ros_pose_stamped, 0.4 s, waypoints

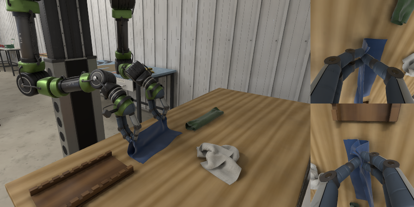R 482 -85 926, 30 3 -95, -95 -10 -30, 0, tips 0 -11 146, 12 5 147, -12 5 147. L 438 121 926, 29 5 -95, 94 16 30, 0, tips 0 8 145, 12 -4 146, -12 -3 147. Base. Camera 974 -480 1279, -65 68 -34, 73 69 -1
right_pose: {position: {x: 0.4822, y: -0.0854, z: 0.9263}, orientation: {x: -0.736, y: 0.661, z: -0.101, w: 0.112}}
right_gripper: {position: 0.0000}
right_thumb: {thumb_x: 0.0000, thumb_y: -0.0107, thumb_z: 0.1459}
right_index: {index_x: 0.0115, index_y: 0.0046, index_z: 0.1472}
right_middle: {middle_x: -0.0115, middle_y: 0.0051, middle_z: 0.1469}
left_pose: {position: {x: 0.4382, y: 0.1209, z: 0.9261}, orientation: {x: 0.636, y: 0.757, z: 0.115, w: 0.097}}
left_gripper: {position: 0.0000}
left_thumb: {thumb_x: 0.0000, thumb_y: 0.0080, thumb_z: 0.1449}
left_index: {index_x: 0.0115, index_y: -0.0041, index_z: 0.1461}
left_middle: {middle_x: -0.0115, middle_y: -0.0033, middle_z: 0.1468}
base: {forward: 0.0000, left: 0.0000, turn_left: 0.000}

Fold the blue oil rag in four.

right_pose: {position: {x: 0.4631, y: -0.0899, z: 0.9061}, orientation: {x: -0.732, y: 0.658, z: -0.117, w: 0.130}}
right_gripper: {position: 0.0004}
right_thumb: {thumb_x: 0.0000, thumb_y: 0.0081, thumb_z: 0.1367}
right_index: {index_x: 0.0115, index_y: -0.0103, index_z: 0.1403}
right_middle: {middle_x: -0.0115, middle_y: -0.0088, middle_z: 0.1403}
left_pose: {position: {x: 0.4199, y: 0.1173, z: 0.9060}, orientation: {x: 0.634, y: 0.754, z: 0.132, w: 0.111}}
left_thumb: {thumb_x: 0.0000, thumb_y: -0.0022, thumb_z: 0.1405}
left_index: {index_x: 0.0115, index_y: 0.0032, index_z: 0.1429}
left_middle: {middle_x: -0.0115, middle_y: 0.0055, middle_z: 0.1425}
base: {forward: 0.0000, left: -0.0001, turn_left: 0.000}
